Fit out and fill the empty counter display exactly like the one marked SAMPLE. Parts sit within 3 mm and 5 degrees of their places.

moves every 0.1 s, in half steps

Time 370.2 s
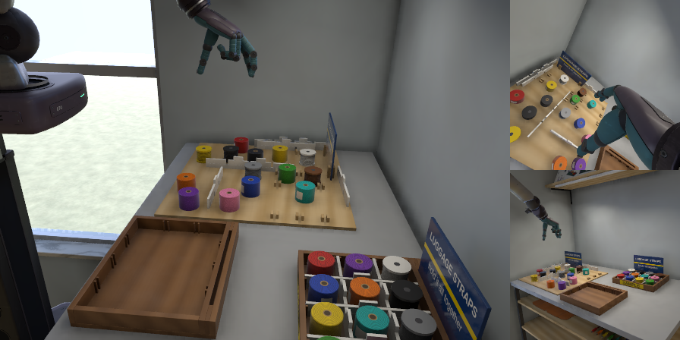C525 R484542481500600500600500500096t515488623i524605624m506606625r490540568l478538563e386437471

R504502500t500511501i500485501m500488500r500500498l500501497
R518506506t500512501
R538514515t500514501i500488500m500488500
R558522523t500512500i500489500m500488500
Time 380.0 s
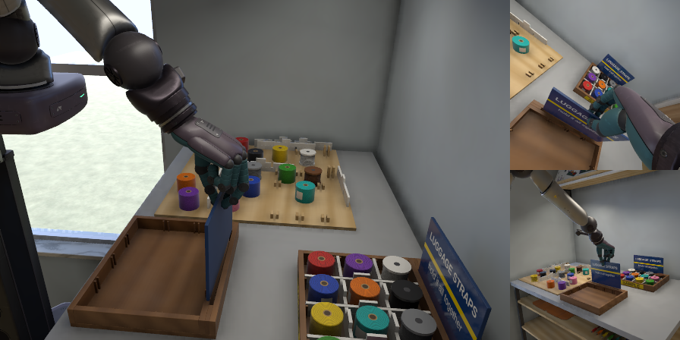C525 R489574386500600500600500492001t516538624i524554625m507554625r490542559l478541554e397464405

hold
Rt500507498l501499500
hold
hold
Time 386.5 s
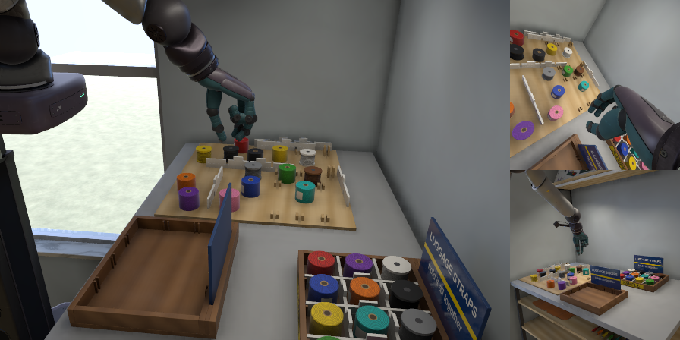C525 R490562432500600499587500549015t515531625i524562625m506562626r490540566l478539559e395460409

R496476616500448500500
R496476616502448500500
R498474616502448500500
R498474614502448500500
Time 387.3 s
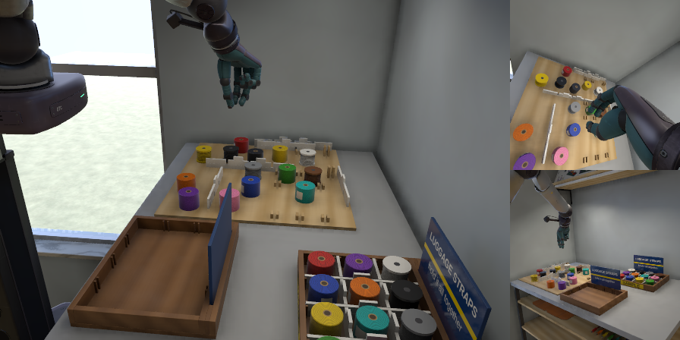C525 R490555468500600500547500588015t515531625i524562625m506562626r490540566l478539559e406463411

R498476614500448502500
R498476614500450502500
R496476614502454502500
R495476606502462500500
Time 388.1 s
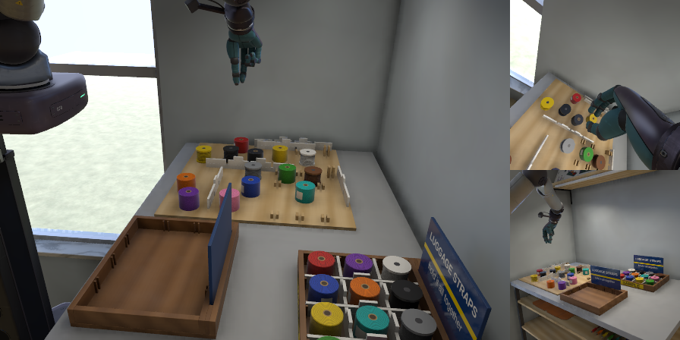C525 R491549498499600500513500599015t515531625i524562625m506562626r490540566l478539559e423467421

R498494524
hold
hold
R498498500
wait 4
R498498496
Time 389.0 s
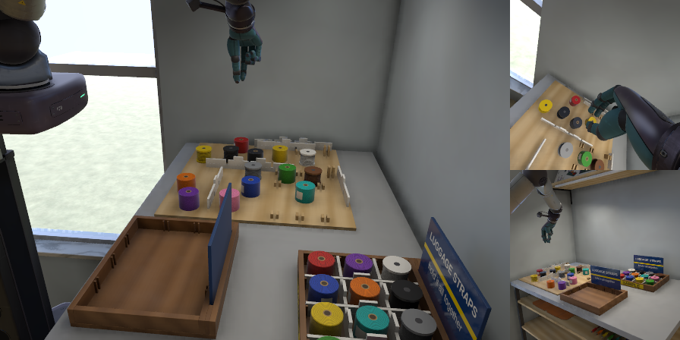C525 R491548500500600500512500599015t515531625i524562625m506562626r490540566l478539559e424467422

hold
hold
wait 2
R498502500
R498510500e500510502
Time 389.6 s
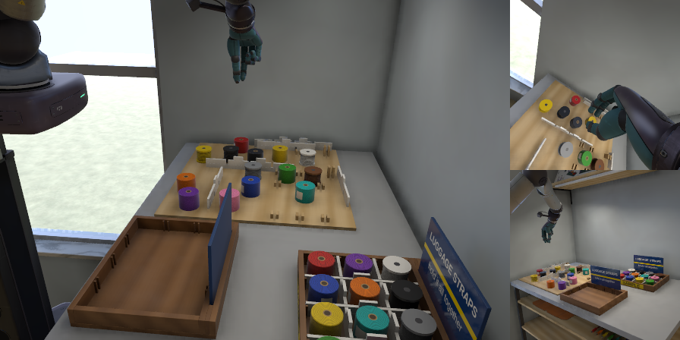C525 R491548499500600500512500599015t515531625i524562625m506562626r490540566l478539559e424467422

R498522500e500522502
R496538500e498538500
R498550498e500550500
R498564498e502560498
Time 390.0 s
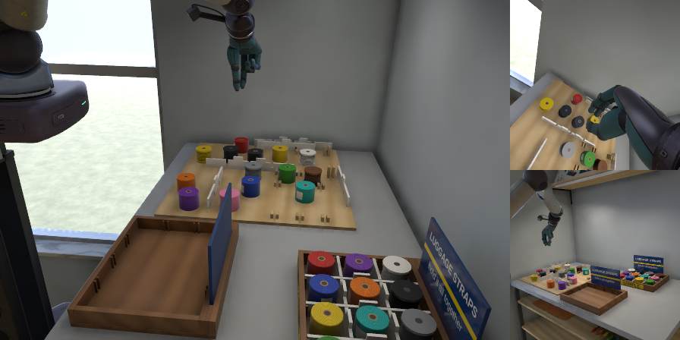C525 R491555499500600500512500599015t515531625i524562625m506562626r490540566l478539559e424472422

R498568498e504564498
R498566500e504564498
R496562500e502560500
R496558500e500558500
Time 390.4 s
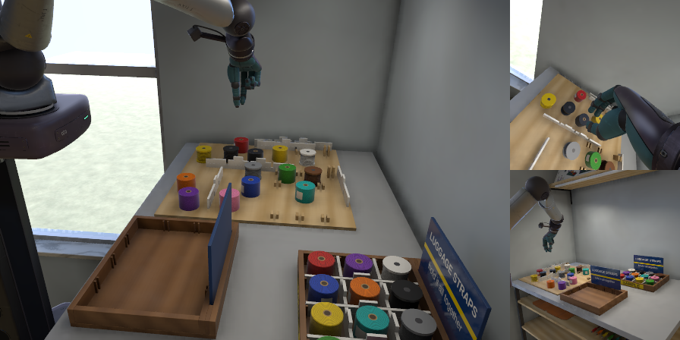C525 R491565499500600500512500599015t515531625i524562625m506562626r490540566l478539559e425481422

R498558500e500558500
R498556498e500558500
R498556498e500558500
R498556498e500558500
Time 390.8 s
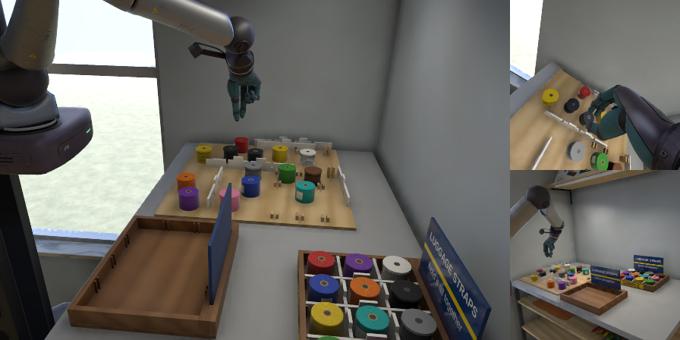C525 R491574499500600500512500599015t515531625i524562625m506562626r490540566l478539559e425490422

R498554500e500558500
R498554500e500558500
R498556500e500558500
R498558500e500560500
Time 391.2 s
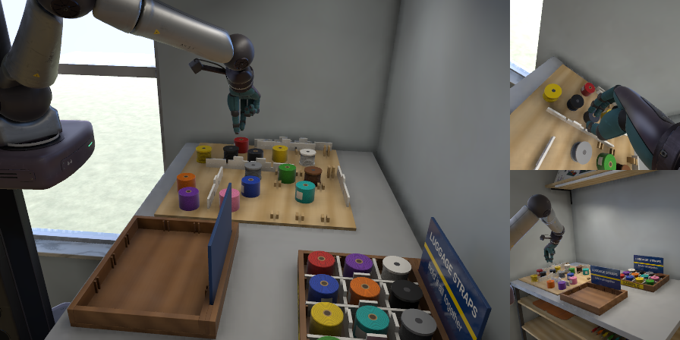C525 R491583499500600500512500599015t515531625i524562625m506562626r490540566l478539559e425499422

R498560500e500562500
R498560500e500562500
R498558500e500560500
R498550498e498556500
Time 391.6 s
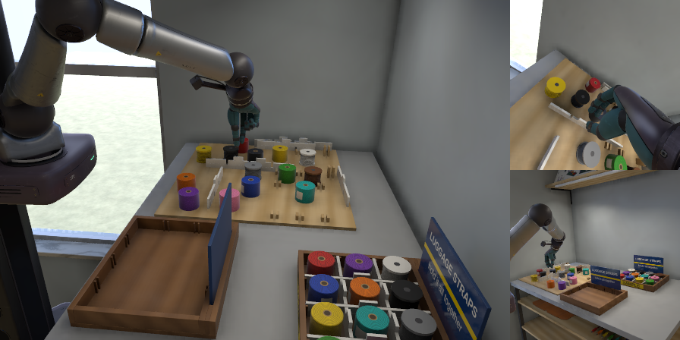C525 R491592500500600500512500599015t515531625i524562625m506562626r490540566l478539559e425509422

R498538498e496550500
R498524498e496534500
hold
hold
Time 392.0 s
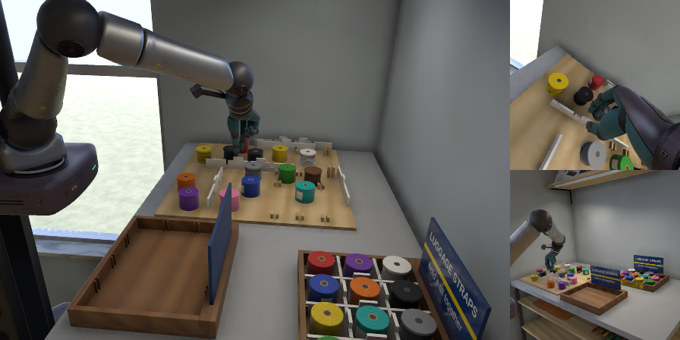C525 R491596499500600500512500599015t515531625i524562625m506562626r490540566l478539559e424515422

hold
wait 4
R500508502
R500516502500500498500
R500526504
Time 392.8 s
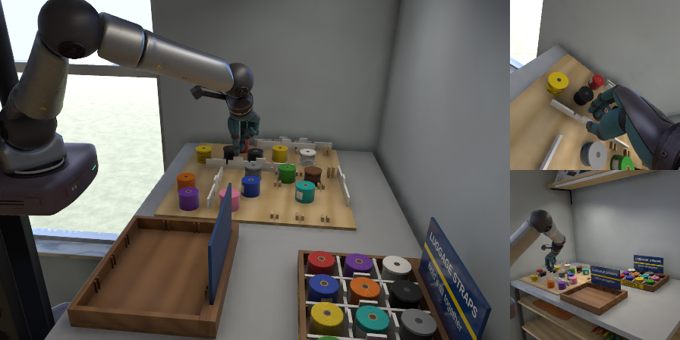C525 R491597500500600500512500599015t515531625i524562625m506562626r490540566l478539559e424515422

R498532502
R498534502
R498534500
R498530500
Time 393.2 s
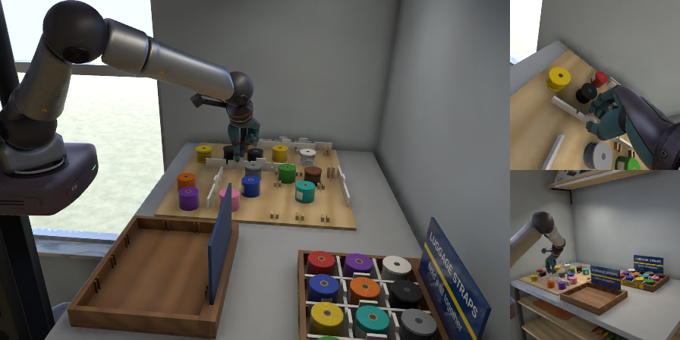C525 R491602500500600500512500599015t515531625i524562625m506562626r490540566l478539559e426517422

R498522500
R498514500
hold
hold
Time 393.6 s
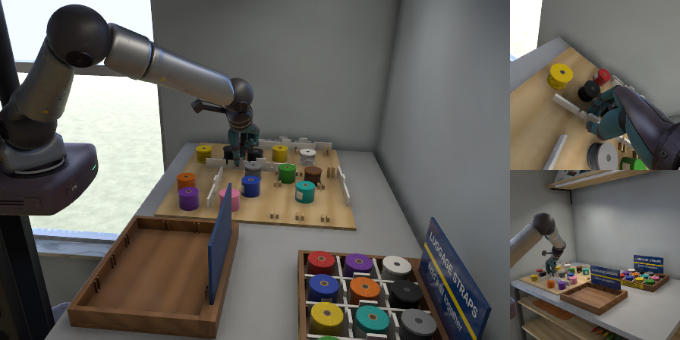C525 R491605500500600500512500599015t515531625i524562625m506562626r490540566l478539559e427519422

hold
hold
Rt500506500i500495500m500495500
hold
Rt500506500i500494500m500494500
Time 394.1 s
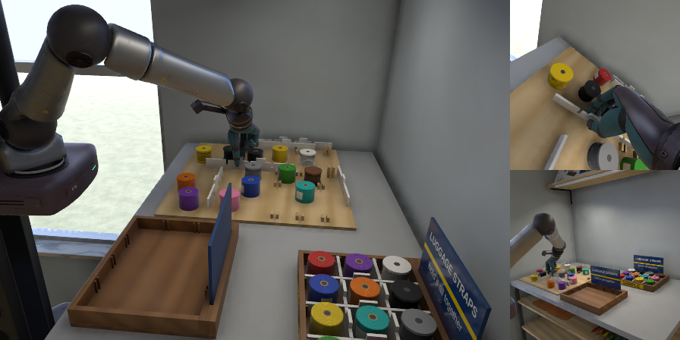C525 R491606500500600500512500599006t515536625i524557626m506558626r490540566l478539559e427519422

Rt500505500i500494500m500494500
Rt500505500i500494500m500494500
Rt500502499i499498499m500499499
Rt500506497i499498498m500499498r500500498l501500499
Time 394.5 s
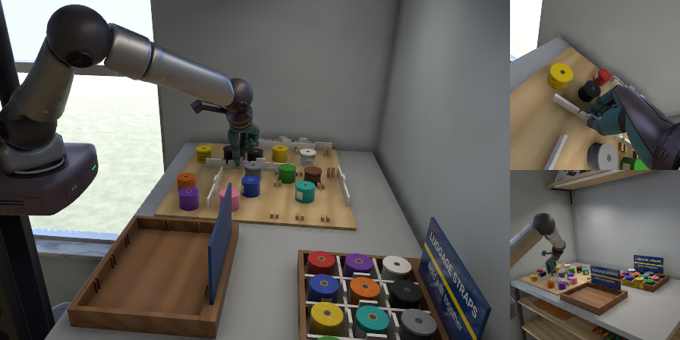C525 R491605500500600500512500599002t515537625i524554626m506555626r490540566l478539559e427519422

Rr500500497l501500497
hold
Rt501504499r500500497l500500498
hold
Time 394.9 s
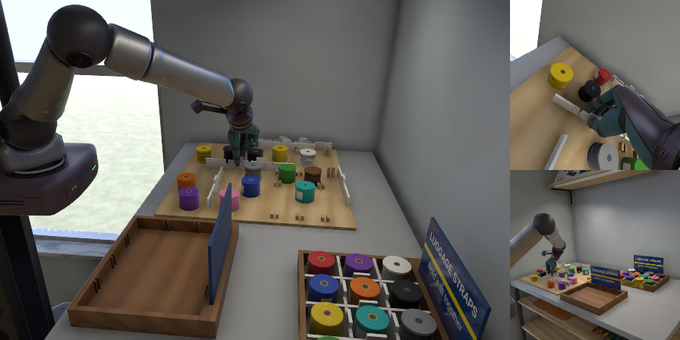C525 R491606500500600500512500599002t515538624i524555625m506555625r490540562l479539556e427519422

hold
R498482498r500501499l500501499
R498462498
R498436496
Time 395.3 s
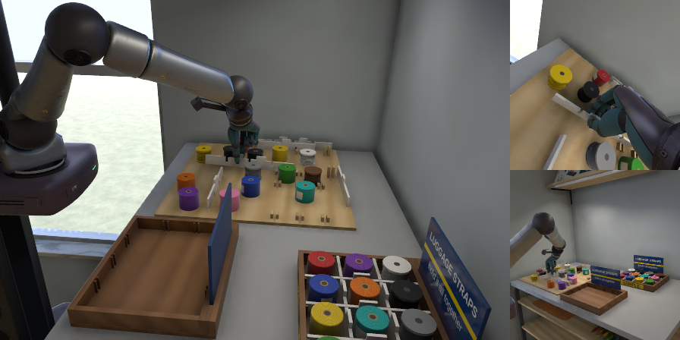C525 R491603500500600500512500599002t515538624i524555625m506555625r490541561l478540555e427518422

R492420490500502500500
R473418464500508500500
R455428433500516500500
R439448409500528500500
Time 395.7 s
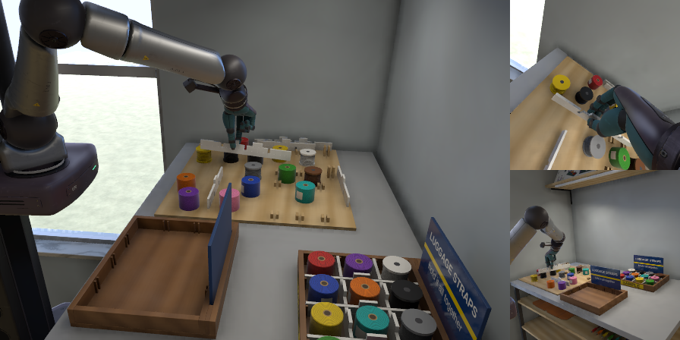C525 R487591494501600500517500599002t515538624i524555625m506555625r490541561l478540555e418511421

R435468399500538500500
R433486399500546502500
R435496403500550502500
R435502405500550502500
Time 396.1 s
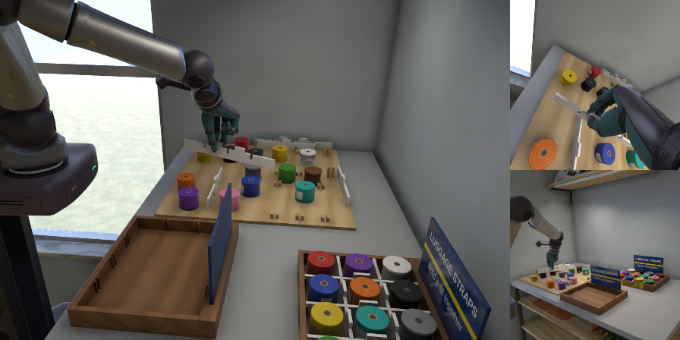C525 R477588479500600500540500592002t515538624i524555625m506555625r490541561l478540555e398502417

R437504405500550500500
R441506405500550500500
R445506403500550500500
R449506399500550500500
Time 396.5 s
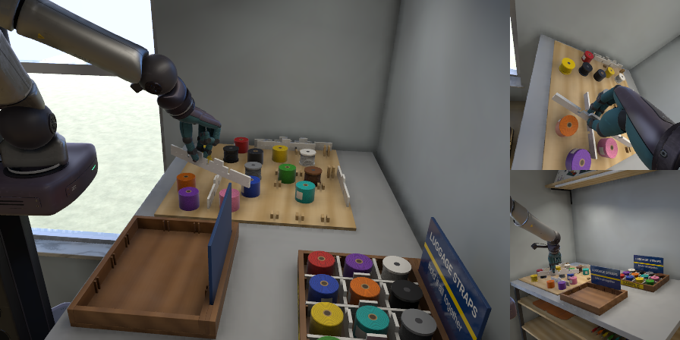C525 R468589464500600501563499578002t515538624i524555625m506555625r490541561l478540555e379497420

R455504397500550502500
R462504393498550502500
R472504390498550502500
R482504390500550500500
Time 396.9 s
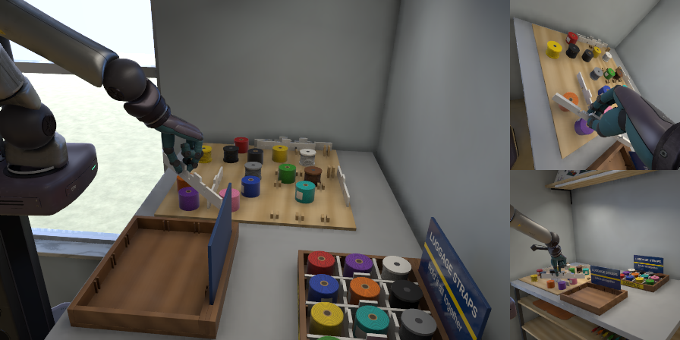C525 R462590448500600500581500558002t515538624i524555625m506555625r490541561l478540555e366494425

R490504388500550500500
R500504388500550500500
R508504388498550500500
R518504390498550500500
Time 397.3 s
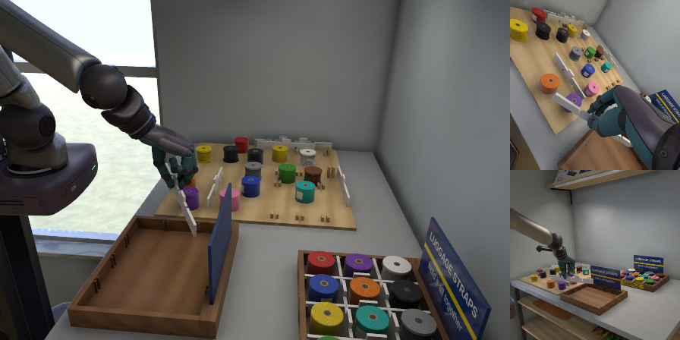C525 R462591430500600501594500534002t515538624i524555625m506555625r490541561l478540555e363492428

R524504392498550500500
R530504392500552500500
R532506392500550500500
R535508394498544500500
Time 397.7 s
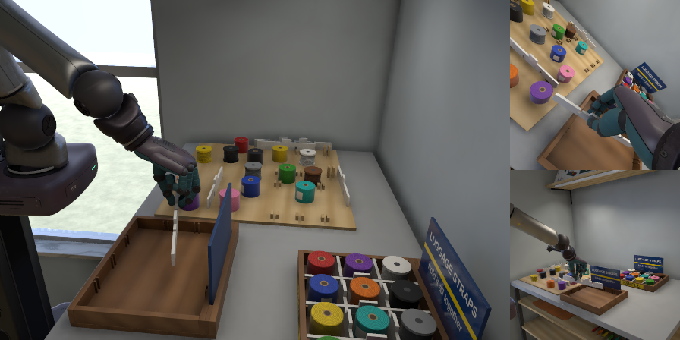C525 R466592413500600501600500508002t515538624i524555625m506555625r490541561l478540555e367492429

R533510398498538500500
R529514410498528500500
R523516424
R515522446498510500500
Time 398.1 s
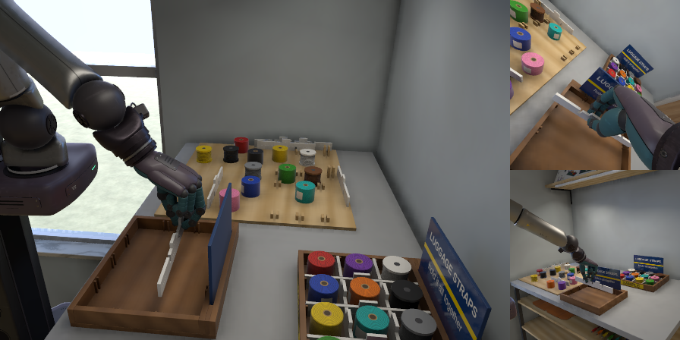C525 R470594399500600501600500493002t515538624i524555625m506555625r490541561l478540555e373493425

R510526468
R504520484
hold
hold
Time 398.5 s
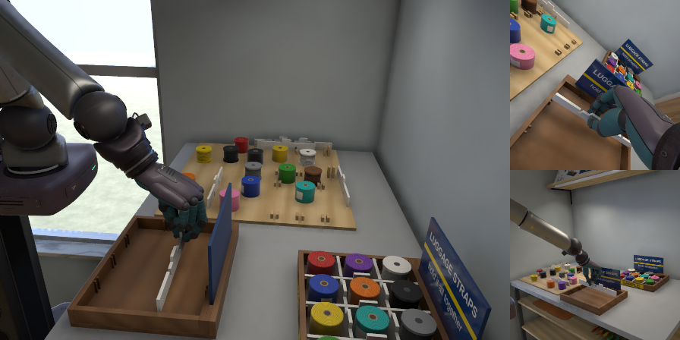C525 R471597396500600500600500492002t515538624i524555625m506555625r490541561l478540555e376495422

hold
R500500502
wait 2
Rt501505499i499499500m500497499l501499500
hold
